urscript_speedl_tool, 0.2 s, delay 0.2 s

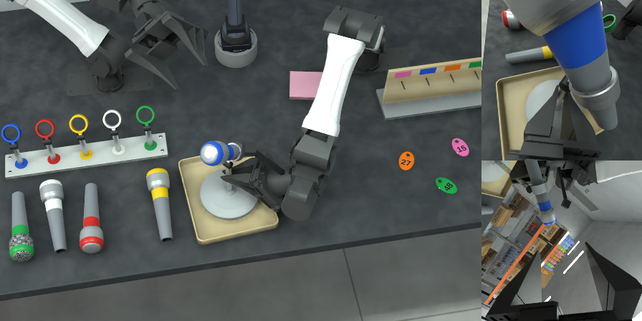R -117 1185 1006, 38 11 -92, 73 -64 23, 75. L -48 1359 885, -82 53 21, 24 0 97, 12. Camera 1438, -1 83 56, 100 2 0

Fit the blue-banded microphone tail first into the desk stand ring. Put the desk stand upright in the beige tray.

speedl(in_tool([0.000, 0.000, 0.000, 0.00, 0.00, 0.00]), a=5) # right
rq_move(1) # right
speedl(in_tool([-0.010, 0.010, -0.017, -0.03, -0.01, -0.02]), a=5) # left
rq_move(175) # left
